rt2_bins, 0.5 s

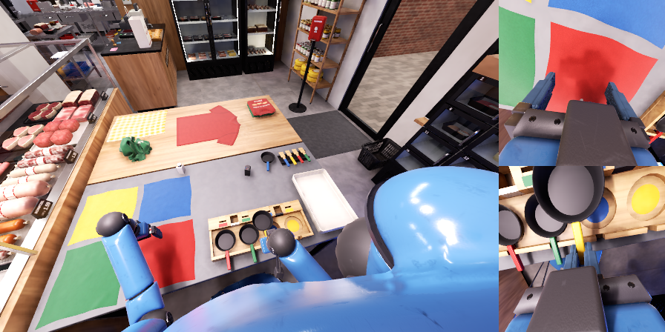R 253 -170 95, 24 -4 -97, -14 -99 1, 13. L 454 301 85, 9 0 -100, 0 -100 0, 94. Base. Camera 104 -20 820, 60 -24 -77, -36 -93 1

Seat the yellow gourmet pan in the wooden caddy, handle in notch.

0 128 128 128 128 128 128 255 128 128 128 128 128 128 0 112 56 128
